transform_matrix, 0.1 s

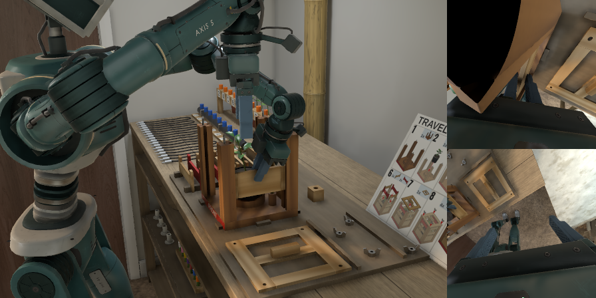R 423 -300 395, 0 0 -100, 0 -100 0, 110. L 473 49 152, -35 25 -90, 28 -89 -36, 16. Base. Camera 375 -1131 638, 1 94 -33, 100 -3 -4
right matrix: 1.000 0.001 -0.005 0.423 0.001 -1.000 -0.003 -0.300 -0.005 0.003 -1.000 0.395; gripper: 0.110
left matrix: 0.893 0.277 -0.354 0.473 0.377 -0.891 0.254 0.049 -0.245 -0.361 -0.900 0.152; gripper: 0.016
base: 0.000 0.000 0.000

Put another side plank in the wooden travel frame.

right matrix: 1.000 0.001 -0.005 0.423 0.001 -1.000 -0.003 -0.299 -0.005 0.003 -1.000 0.395
left matrix: 0.893 0.279 -0.354 0.473 0.383 -0.884 0.269 0.050 -0.238 -0.375 -0.896 0.117; gripper: 0.014
